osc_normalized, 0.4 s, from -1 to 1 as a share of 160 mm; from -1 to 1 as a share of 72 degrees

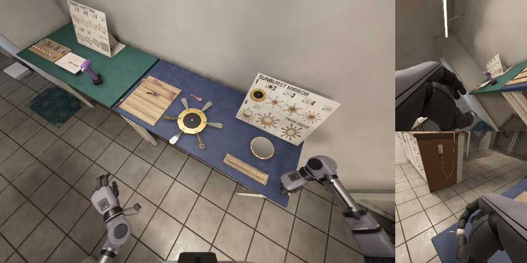R 204 -453 51, -47 -16 -87, -10 99 -13, 0, tips 14 35 107, 22 56 109, 5 45 63, -12 42 57, -28 40 51. L 261 400 143, 63 44 -64, -53 -37 -77, 34, tips 15 -22 125, 23 -72 125, 5 -72 125, -11 -40 66, -27 -38 59. Base. Head 0 66. Camera 220 0 786, 41 0 -91, 0 -100 0

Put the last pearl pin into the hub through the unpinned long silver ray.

[0.288, 0.125, 0.047, 0.109, -0.276, 0.105, 1.00, 0.000, 0.000, 0.000, 0.000, 0.000, 0.000, 0.000, 0.000, 0.000, 0.000, 0.000, 0.000, 0.000, 0.000, 0.000, 0.000, 0.000, 0.000, 0.000, 0.000, 0.000, 0.28, 0.000, 0.000, 0.000, 0.000, 0.000, 0.000, 0.000, 0.000, 0.000, 0.000, 0.000, 0.000, 0.000, 0.000, 0.000, -0.001, -0.002, 0.000, 0.000, 0.000]
